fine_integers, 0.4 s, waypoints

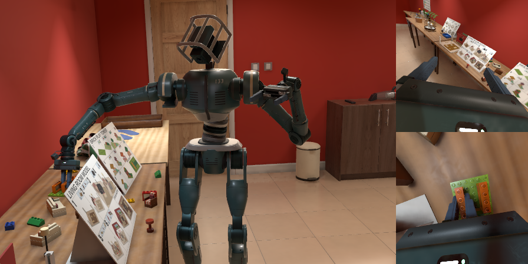R 410 -637 39, 32 0 -95, 0 -100 0, 15. L 417 281 433, 80 -56 -22, -57 -82 3, 110. Base. Camera 2032 313 672, -96 -18 -22, -18 98 -4
40989,-63717,3904,30996,80,5059,1454,41700,28136,43320,20982,-6300,16551,11000,0,0,0

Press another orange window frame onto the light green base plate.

40988,-63704,2810,30999,74,5056,136,41708,28132,43305,20982,-6299,16550,11000,-4,1,0
